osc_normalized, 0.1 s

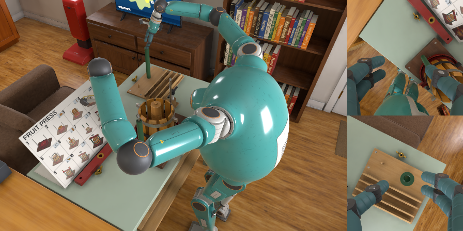R 636 -316 248, 31 16 -94, 50 -87 2, 48, tips 0 -33 145, 12 32 146, -12 32 146. L 356 359 368, 1 0 -100, 65 -76 1, 60, tips 0 39 145, 12 -38 147, -12 -38 147. Base. Camera -183 878 1129, 33 -62 -71, -88 -48 0

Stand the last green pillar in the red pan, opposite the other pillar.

[0.000, -0.005, -0.001, 0.000, 0.000, 0.000, 0.24, 0.000, 0.000, 0.000, 0.000, 0.000, 0.000, 0.000, 0.000, 0.000, 0.000, 0.000, 0.000, 0.000, 0.000, 0.000, 0.04, 0.000, 0.000, 0.000, 0.000, 0.000, 0.000, 0.000, 0.000, 0.000, 0.000, 0.000, 0.000]
